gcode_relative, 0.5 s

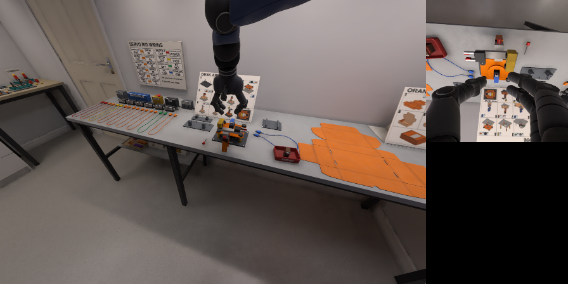R 731 -42 1003, 38 -11 -92, 29 96 1, 42, tips 0 -33 177, 15 31 178, -15 32 178. Base. Head 3 38. Camera 141 1 1283, 78 4 -62, 5 -100 0

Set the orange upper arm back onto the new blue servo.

G91 G1 X-79.8 Y22.8 Z-53.1 A-3.6 B-11.2 C0.4 S41.7
M100 (base) 0.1 0.1 0.0
